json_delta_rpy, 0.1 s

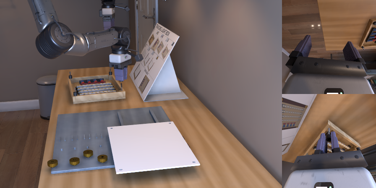R 356 -104 95, 0 0 -100, -38 -93 0, 15. L 223 406 230, 0 0 -100, 0 -100 0, 94. Base. Camera 595 -1625 521, -10 95 -31, 100 9 -3

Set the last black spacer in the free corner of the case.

{"right": {"position": {"x": 0.2, "y": 0.2, "z": -5.0}, "grip": 0.00}}
